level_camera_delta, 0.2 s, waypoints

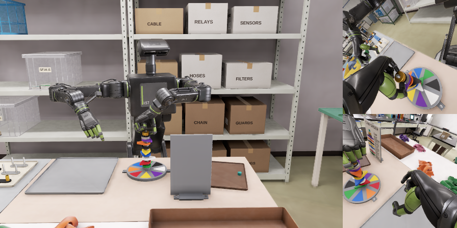R -325 441 1205, 34 93 15, 42 0 -91, 40, tips 15 9 115, 15 85 116, 6 44 74, -10 40 66, -21 39 60. L -126 446 1256, 0 100 1, 95 0 -32, 21, tips 17 -21 107, 17 -71 108, 6 -44 63, -10 -42 56, -22 -42 51. Base. Camera 642, 0 26 96, 100 0 0

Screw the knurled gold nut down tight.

R501500500500500500499t500500500i500499501m500500500r500500500l500500500 L502499499499450500501t500499500i500500500m500500504r500501503l500501502 B500500500
